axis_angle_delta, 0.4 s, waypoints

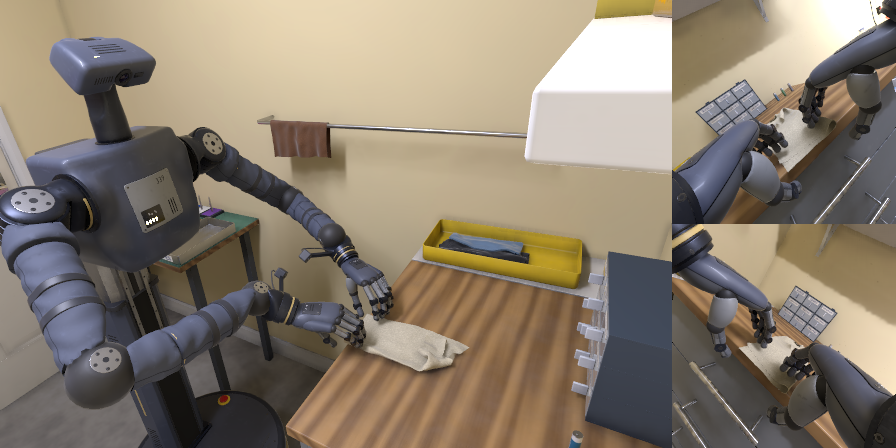R 553 32 144, 38 22 -90, 88 23 42, 53, tips 15 13 124, 22 81 125, 4 81 125, -12 82 121, -27 84 109. L 574 126 146, 31 -29 -90, -81 42 -42, 53, tips 15 -13 124, 21 -81 125, 4 -81 125, -13 -82 122, -27 -84 110. Base. Camera 860 -591 768, -40 81 -44, 91 40 -8

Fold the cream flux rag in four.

right position: -0.1 0.0 -1.0; gripper: 5.3; thumb: 0.0 0.0 0.0; index: 0.0 0.0 0.0; middle: 0.0 0.0 0.0; ring: 0.0 0.0 0.0; little: 0.0 -0.1 0.0
left position: 0.0 0.0 -1.0; gripper: 5.4; thumb: 0.0 0.0 0.0; index: 0.0 0.0 0.0; ring: 0.0 0.0 0.0; little: 0.0 0.0 0.0
base: 0.0 0.0 0.0
